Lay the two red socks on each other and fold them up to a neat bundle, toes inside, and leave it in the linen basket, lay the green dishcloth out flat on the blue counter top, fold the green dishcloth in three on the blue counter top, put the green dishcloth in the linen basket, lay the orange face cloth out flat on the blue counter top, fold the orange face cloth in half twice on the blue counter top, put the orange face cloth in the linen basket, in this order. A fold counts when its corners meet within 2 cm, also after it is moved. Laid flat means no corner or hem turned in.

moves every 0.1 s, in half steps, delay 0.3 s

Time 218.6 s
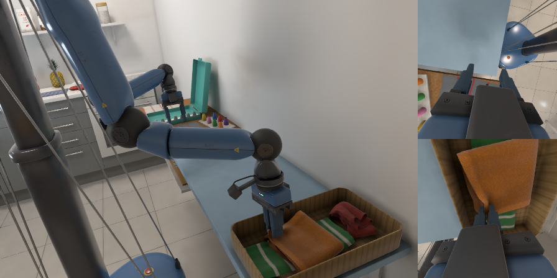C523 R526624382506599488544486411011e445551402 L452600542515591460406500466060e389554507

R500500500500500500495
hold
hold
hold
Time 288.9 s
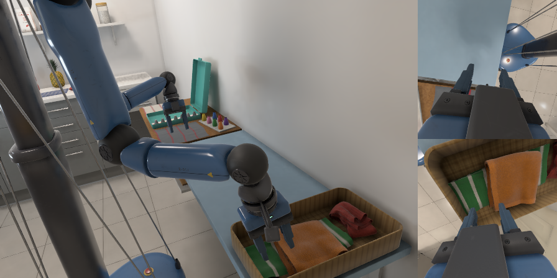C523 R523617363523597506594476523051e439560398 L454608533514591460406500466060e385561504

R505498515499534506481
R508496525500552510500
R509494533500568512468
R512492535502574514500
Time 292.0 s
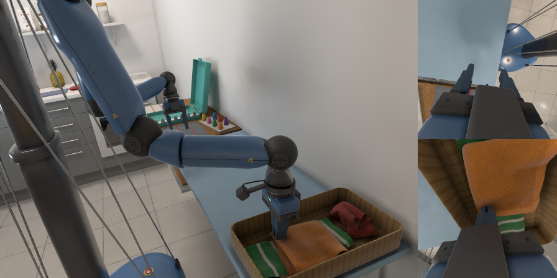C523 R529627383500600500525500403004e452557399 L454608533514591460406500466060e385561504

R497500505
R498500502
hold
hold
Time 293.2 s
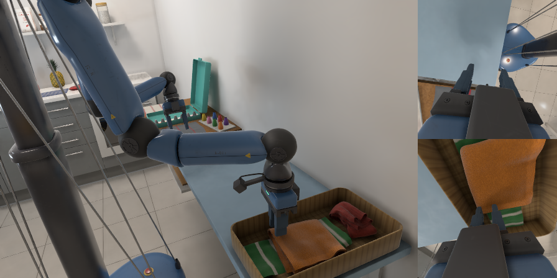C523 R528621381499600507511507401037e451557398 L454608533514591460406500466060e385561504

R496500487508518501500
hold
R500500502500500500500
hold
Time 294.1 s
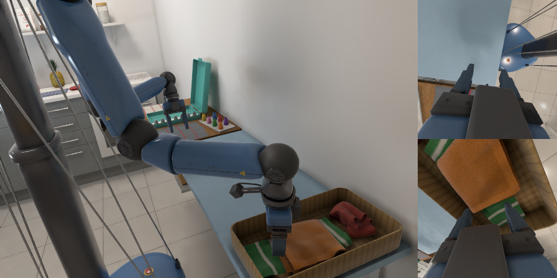C523 R526621376502598520485520403077e451557394 L454608533514591460406500466060e385561504

R504524499
R502522502502500500500
R502518500
R500514498
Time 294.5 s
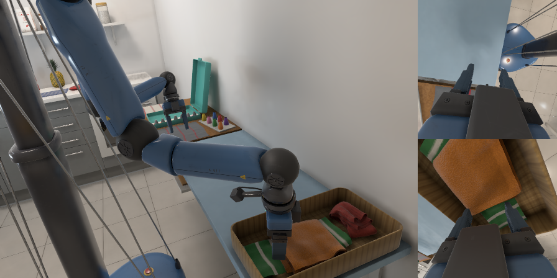C523 R526625376502598520485520403077e452556394 L454608533514591460406500466060e385561504

R500510500
hold
R500506500500500500500
hold
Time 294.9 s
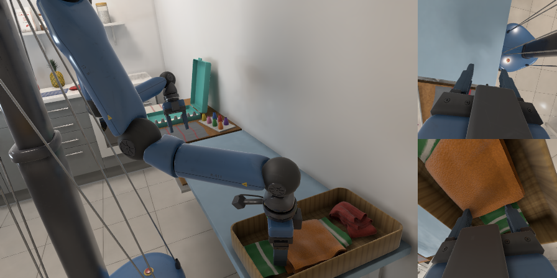C523 R527628375503598520485521403076e453556394 L454608533514591460406500466060e385561504

hold
R498506502500498500504
R497506505500496500508
R497506505500494502500
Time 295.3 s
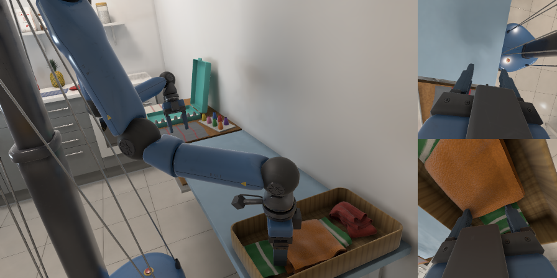C523 R527628376503598520485520403076e453556394 L454608533514591460406500466060e385561504

R497506507498494502510
R497506507498494502500
R497506507500494502500
hold
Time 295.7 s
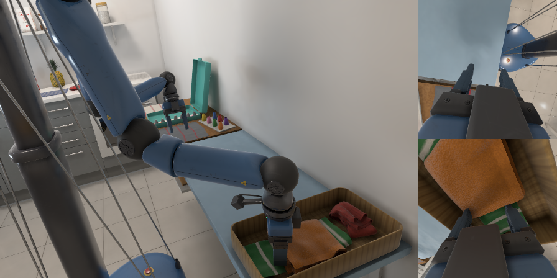C523 R527628376502598518488518402086e452556395 L454608533514591460406500466060e385561504

R497506505
R497506505502500500500
hold
hold
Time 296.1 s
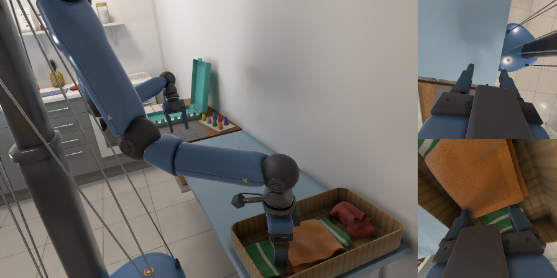C523 R526628376501599517491517402087e452556395 L454608533514591460406500466060e385561504

hold
R498500502
R498494502504500501500
R498484502506500501500
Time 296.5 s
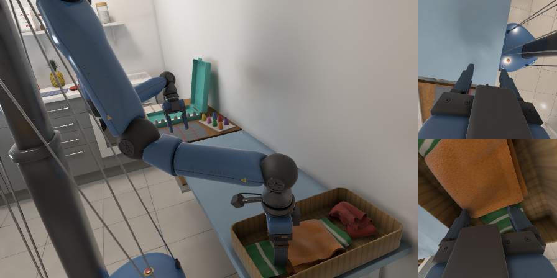C523 R526628377502599516491516402087e452557395 L454608533514591460406500466060e385561504

R498476502504498501496
R501474506500492500500
R504474512494486499484
R505478519484476501500
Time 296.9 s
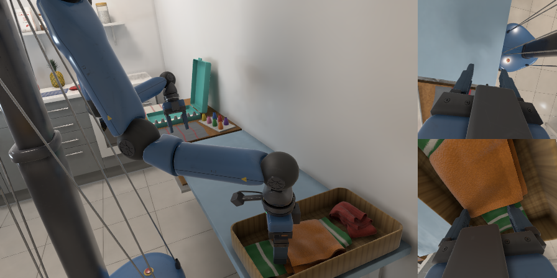C523 R526625377501598519491519402087e452557395 L454608533514591460406500466060e385561504

R508482525476466500494
R510486525478468500500
R507490517484476499500
R503496508491486497500
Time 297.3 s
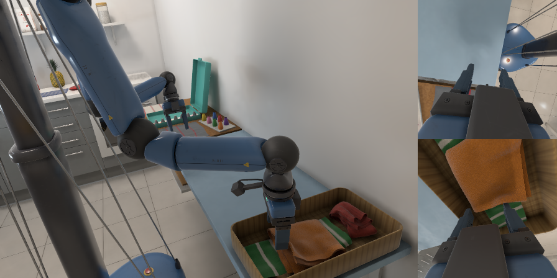C523 R527620381499600508509508401064e451557398 L454608533514591461406500466060e385561504

R500498502
hold
hold
hold
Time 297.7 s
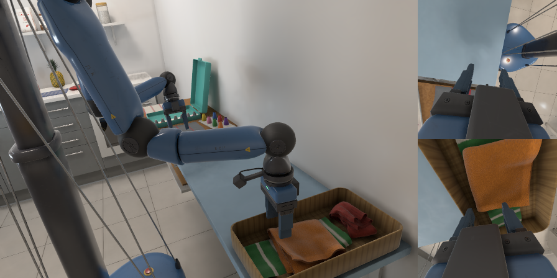C523 R528619383500600500521500402064e450557400 L454608533514591460406500466060e385561504

R500488502500510500504
R499474506500520500513
R498456511500534500500
R498446514500548500520
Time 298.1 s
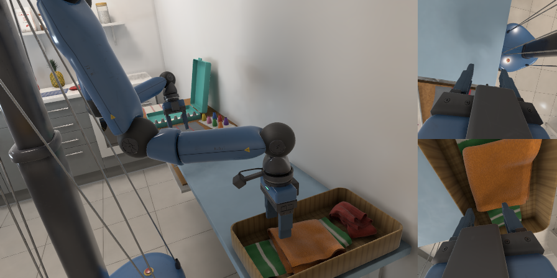C523 R528618383500600500518500402064e450557400 L454608533514591460406500466060e385561504

R497448521500560500500
R495456529500568502504
R494464535500576502500
R494472537500580500504
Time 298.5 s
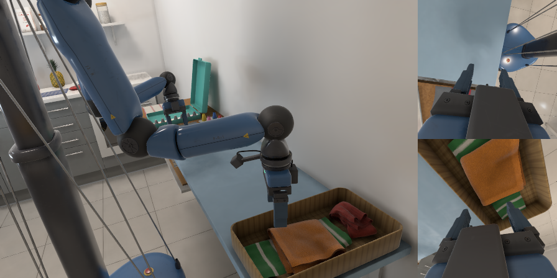C523 R528608387500600500483500401084e450558401 L454608533514591460406500466060e385561504

R492476538500578500500
R492478536500570500500
R494484525500552500500
R497490517502534500500
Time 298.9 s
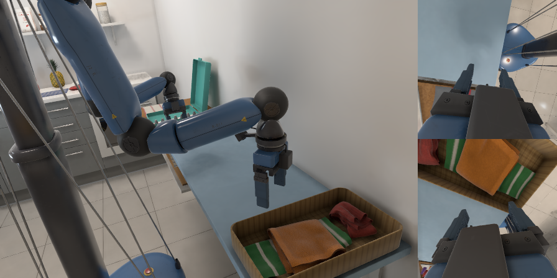C523 R526601395499600500431499428092e449558403 L454608533514591460406500466060e385561504

R499494508502518500500
hold
hold
hold
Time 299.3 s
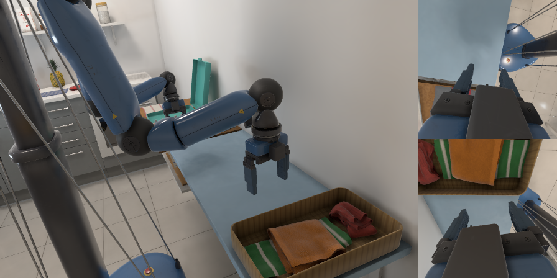C523 R526598399500600500413500450092e448558404 L454608533514591460406500466060e385561504

R498504500 L500504500
R498518500e498518500 L500518500e500518500
R500534500e500536500 L500532500e500536500
R500540500e500544500 L500538500e500544500
R502532500e500536500 L500534500e500538500
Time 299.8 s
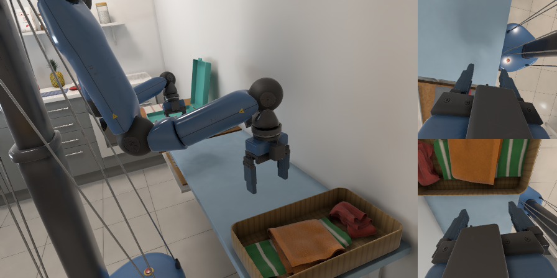C523 R525599399500600500413500450092e448559404 L454609533514591460406500466060e385562504

R500520500e500522500 L500520500e500522500
hold
hold
hold
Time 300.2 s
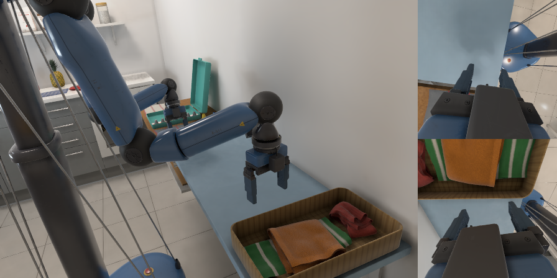C523 R526607399500600500413500450092e448567404 L454617533514591460406500466060e385570504

R500500500
hold
R509500492498502500500
R519502481498506502500
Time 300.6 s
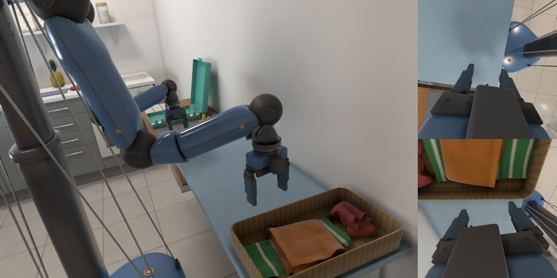C523 R525607399500600500413500450092e448567404 L454617533514591460406500466060e385570504

R535502464497510505496
R552504447497516507500
R561506439497518507493
R563506437495518507500
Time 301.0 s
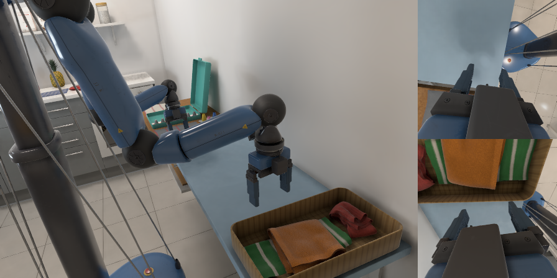C523 R528608396498600499412498453092e453566403 L454617533514591460406500466060e385570504

R559510442495512507500
R550518449495504509500
R538532459495494509500
R531544468495484509500
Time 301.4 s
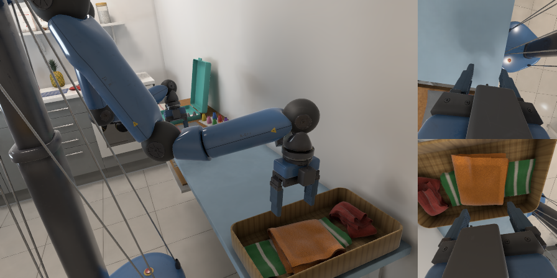C523 R542609383492600497407492465085e470558397 L454617533514591460406500466060e385570504

R524546474495482509500
R515536481495484507497
R509522490496490503497
R504508497498496500497
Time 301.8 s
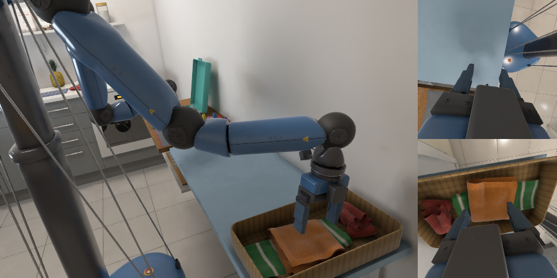C523 R550617374485599493410483459085e483549394 L454617533514591460406500466060e385570504

hold
hold
hold
L500500500
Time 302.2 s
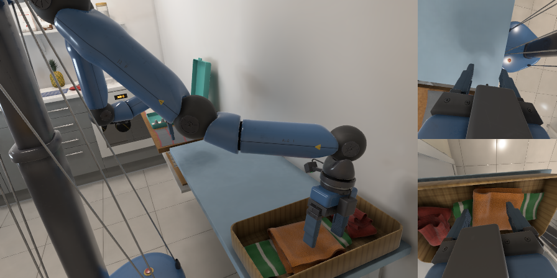C523 R552621372482598490413480454082e486546393 L454617533514591460406500466060e385570504

hold
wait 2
R502508500500508500500
R504518499500514500500
R504522497500512500500
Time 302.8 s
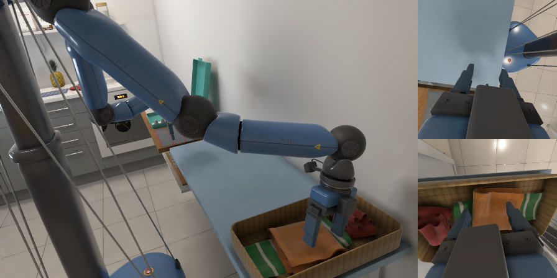C523 R552621372483598490413480454082e485546393 L454617533514591460406500466060e385570504

R502524498500506500500
R502522500
R498518500500502500503
R498510500
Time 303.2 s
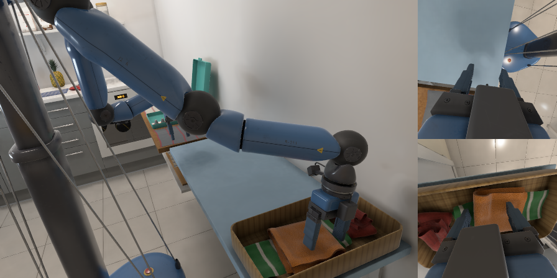C523 R553625372482598491410480461082e489542392 L454617533514591460406500466060e385570504

R498504500502500498506
R496502499
R495502497500500500509
R496502499500500498500
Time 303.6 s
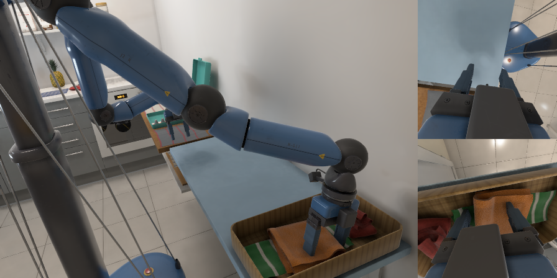C523 R553628372482598492410480462082e490541392 L454617533514591460406500466060e385570504

R496502499
hold
hold
hold
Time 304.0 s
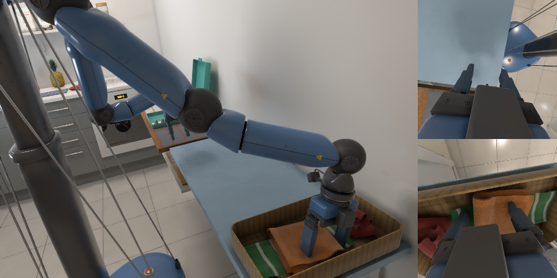C523 R552628372484598492409482462091e488544392 L454617533514591460406500466060e385570504

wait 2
R498494500
R498486500
R500474500
R500464500
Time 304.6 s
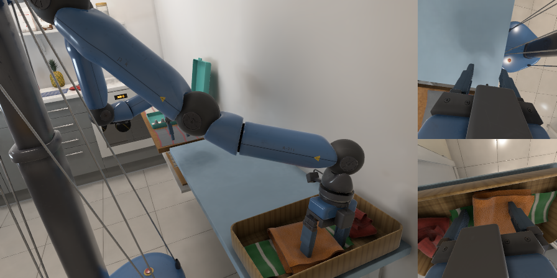C523 R552628372484598492409482462091e487544392 L454617533514591460406500466060e385570504

R500460500
R500458500
R494458503502500500500
R487456510502500498500
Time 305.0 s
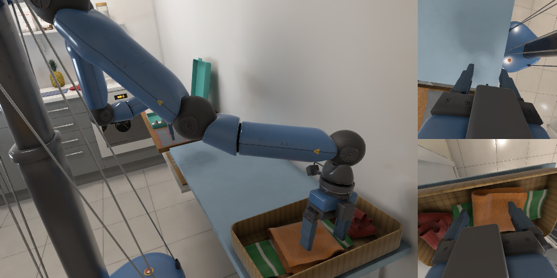C523 R552621372484598492409482462091e485547393 L454617533514591460406500466060e385570504

R477452518503496493500
R464450530504494489503
R454452540506494489500
R449458547506492489500
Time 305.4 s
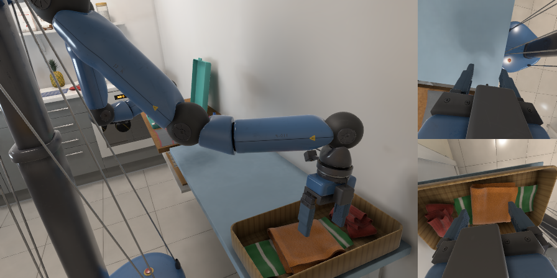C523 R549611374487599493409485461091e478552394 L454617533514591460406500466060e385570504

R446468555505492491500
R446478564505492493500
R446484566504494489500
R448486563502494486500
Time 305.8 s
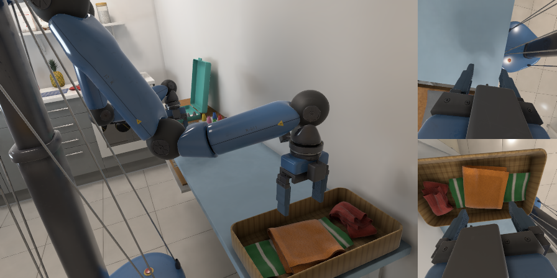C523 R538602384496600497411495455094e464561399 L454617533514591460406500466060e385570504

R459488549502494489500
R475492531503496495500
R488498514
R497502505500500500500
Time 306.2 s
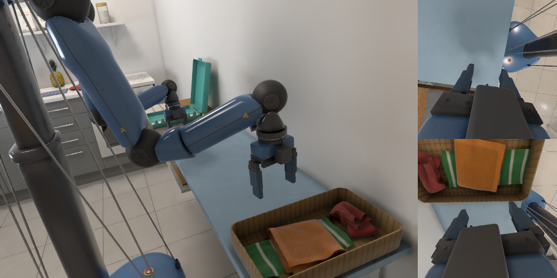C523 R527598397505600499413503451094e449567403 L454617533514591460406500466060e385570504

hold
hold
R500498500
hold
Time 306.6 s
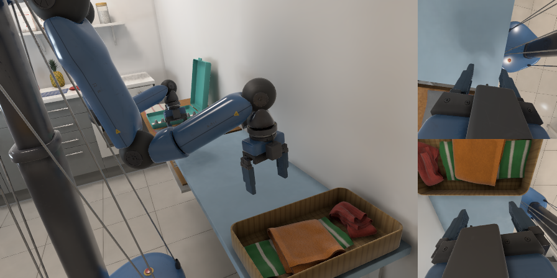C523 R526598399506600499413504450094e447567404 L454617533514591460406500466060e385570504

hold
hold
hold
hold
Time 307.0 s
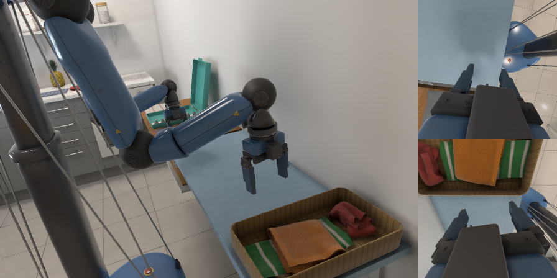C523 R526598399506600499413504450094e448567404 L454617533514591460406500466060e385570504

hold
hold
hold
hold
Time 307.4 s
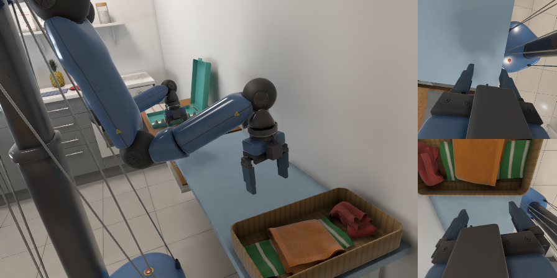C523 R526598399505600499413504450094e448567404 L454617533514591460406500466060e385570504

hold
hold
hold
hold
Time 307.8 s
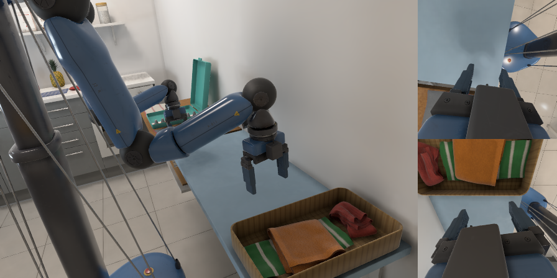C523 R526598399506600499413504450094e448567404 L454617533514591460406500466060e385570504

done
